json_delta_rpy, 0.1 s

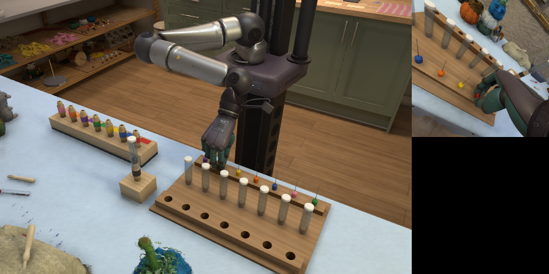R 461 204 40, 0 0 -100, 99 16 0, 6, tips 15 33 124, 24 54 125, 6 54 125, -10 40 65, -21 39 59. Base. Camera 1062 639 666, -63 -52 -58, -64 77 1

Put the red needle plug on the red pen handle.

{"arm": {"position": {"x": 0.6, "y": -0.7, "z": 6.9}, "grip": 0.00, "thumb": {"thumb_x": 0.2, "thumb_y": -1.1, "thumb_z": 0.2}, "index": {"index_x": 0.5, "index_y": 1.0, "index_z": 0.0}, "middle": {"middle_x": -0.1, "middle_y": 1.7, "middle_z": 0.7}, "ring": {"ring_x": 0.0, "ring_y": 0.0, "ring_z": -1.0}}}
